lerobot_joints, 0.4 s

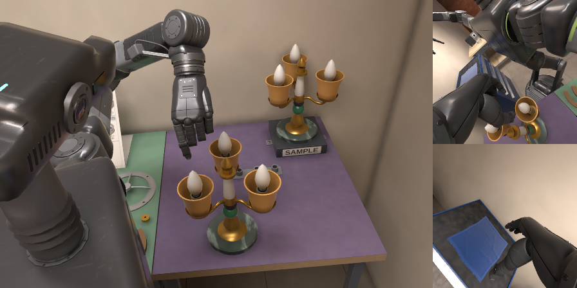R joints 18 109 19 87 108 -90 3, 338 -518 510, 0 0 -100, 100 0 0, 96, tips 15 -12 123, 21 106 124, 4 106 125, -13 107 122, -28 104 102. L joints 96 81 -64 126 143 -94 -52, 214 254 363, 0 0 -100, 35 94 0, 30, tips 15 -16 124, 15 -78 125, 7 -43 74, -10 -40 66, -21 -39 59. Torso joints 377. Base. Camera 91 -308 811, 24 74 -62, 93 -37 -8
{"right_j1.pos": 18.0, "right_j2.pos": 108.6, "right_j3.pos": 19.0, "right_j4.pos": 87.3, "right_j5.pos": 107.6, "right_j6.pos": -89.5, "right_j7.pos": 3.4, "right_grip.pos": 100, "right_thumb_x.pos": 14.9, "right_thumb_y.pos": -12.0, "right_thumb_z.pos": 123.1, "right_index_x.pos": 21.1, "right_index_y.pos": 105.6, "right_index_z.pos": 124.2, "right_middle_x.pos": 3.9, "right_middle_y.pos": 106.3, "right_middle_z.pos": 125.3, "right_ring_x.pos": -12.6, "right_ring_y.pos": 106.7, "right_ring_z.pos": 121.6, "right_little_x.pos": -28.2, "right_little_y.pos": 104.4, "right_little_z.pos": 102.2, "left_j1.pos": 96.1, "left_j2.pos": 81.1, "left_j3.pos": -63.8, "left_j4.pos": 126.3, "left_j5.pos": 143.1, "left_j6.pos": -93.8, "left_j7.pos": -52.3, "left_grip.pos": 31, "left_thumb_x.pos": 15.1, "left_thumb_y.pos": -15.7, "left_thumb_z.pos": 124.2, "left_index_x.pos": 15.3, "left_index_y.pos": -77.8, "left_index_z.pos": 124.9, "left_middle_x.pos": 6.7, "left_middle_y.pos": -43.3, "left_middle_z.pos": 73.8, "left_ring_x.pos": -9.8, "left_ring_y.pos": -40.4, "left_ring_z.pos": 65.8, "left_little_x.pos": -21.3, "left_little_y.pos": -39.2, "left_little_z.pos": 59.3, "t1.pos": 376.5, "forward.pos": 0.0, "left.pos": 0.0, "turn_left.pos": 0.0}

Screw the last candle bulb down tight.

{"done": true}
